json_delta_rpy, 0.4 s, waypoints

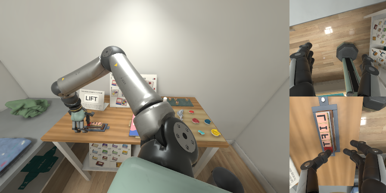R 592 -367 57, 2 -5 -100, -29 96 -5, 31, tips 0 -26 144, 23 41 147, 0 22 146, -23 41 147. L 551 279 264, 0 0 -100, 0 -100 0, 126, tips 0 76 145, 23 -74 147, 0 -74 147, -23 -74 147. Base. Head -71 33. Camera 82 -84 568, 27 -79 -54, -95 -32 0

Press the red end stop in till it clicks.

{"right": {"position": {"x": 0.3, "y": 0.1, "z": 5.4}, "rotation": {"roll": 0.0, "pitch": 0.1, "yaw": 0.2}, "grip": 0.25, "thumb": {"thumb_x": 0.0, "thumb_y": 0.0, "thumb_z": 0.7}, "index": {"index_x": 0.0, "index_y": 0.3, "index_z": 0.0}, "middle": {"middle_x": 0.0, "middle_y": 0.4, "middle_z": 0.1}, "ring": {"ring_x": 0.0, "ring_y": 0.1, "ring_z": -0.4}}, "left": {"position": {"x": 1.3, "y": -1.6, "z": 0.0}}, "base": {"forward": 0.0, "left": -0.1, "turn_left": 0.0}}
